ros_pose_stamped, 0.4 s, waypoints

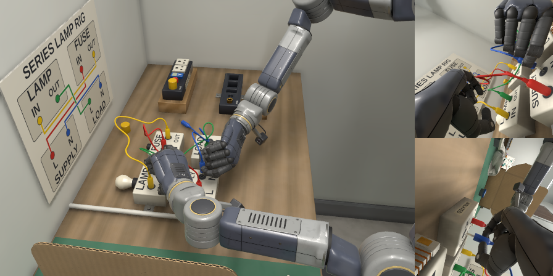R 581 9 79, 87 33 -37, -35 94 1, 2, tips 18 34 106, 19 56 108, 7 45 63, -10 43 56, -22 42 51. L 660 66 104, 60 -42 -68, -13 79 -61, 15, tips 17 -26 106, 18 -68 108, 6 -43 74, -10 -40 66, -21 -39 59. Base. Camera 467 650 698, 11 -77 -63, -99 -13 -1
right_pose: {position: {x: 0.5809, y: 0.0092, z: 0.0789}, orientation: {x: -0.144, y: 0.816, z: 0.102, w: 0.551}}
right_gripper: {position: 0.0018}
right_thumb: {thumb_x: 0.0175, thumb_y: 0.0338, thumb_z: 0.1064}
right_index: {index_x: 0.0185, index_y: 0.0564, index_z: 0.1081}
right_middle: {middle_x: 0.0065, middle_y: 0.0449, middle_z: 0.0628}
right_ring: {ring_x: -0.0102, ring_y: 0.0426, ring_z: 0.0558}
right_little: {little_x: -0.0218, little_y: 0.0418, little_z: 0.0513}
left_pose: {position: {x: 0.6605, y: 0.0663, z: 0.1044}, orientation: {x: -0.160, y: 0.901, z: -0.285, w: 0.285}}
left_gripper: {position: 0.0148}
left_thumb: {thumb_x: 0.0174, thumb_y: -0.0261, thumb_z: 0.1059}
left_index: {index_x: 0.0177, index_y: -0.0684, index_z: 0.1077}
left_middle: {middle_x: 0.0062, middle_y: -0.0434, middle_z: 0.0741}
left_ring: {ring_x: -0.0100, ring_y: -0.0403, ring_z: 0.0657}
left_little: {little_x: -0.0213, little_y: -0.0394, little_z: 0.0592}
base: {forward: 0.0000, left: 0.0000, turn_left: 0.000}

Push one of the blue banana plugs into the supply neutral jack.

right_pose: {position: {x: 0.5829, y: 0.0094, z: 0.0749}, orientation: {x: -0.141, y: 0.818, z: 0.098, w: 0.548}}
right_gripper: {position: 0.0000}
right_thumb: {thumb_x: 0.0190, thumb_y: 0.0430, thumb_z: 0.1012}
right_index: {index_x: 0.0204, index_y: 0.0454, index_z: 0.1020}
right_middle: {middle_x: 0.0065, middle_y: 0.0449, middle_z: 0.0627}
right_ring: {ring_x: -0.0096, ring_y: 0.0414, ring_z: 0.0565}
right_little: {little_x: -0.0211, little_y: 0.0409, little_z: 0.0521}
left_pose: {position: {x: 0.6600, y: 0.0657, z: 0.1048}, orientation: {x: -0.161, y: 0.901, z: -0.285, w: 0.285}}
left_gripper: {position: 0.0150}
left_thumb: {thumb_x: 0.0174, thumb_y: -0.0259, thumb_z: 0.1059}
left_middle: {middle_x: 0.0062, middle_y: -0.0436, middle_z: 0.0746}
left_ring: {ring_x: -0.0100, ring_y: -0.0412, ring_z: 0.0647}
left_little: {little_x: -0.0210, little_y: -0.0395, little_z: 0.0592}
base: {forward: 0.0000, left: 0.0000, turn_left: 0.001}
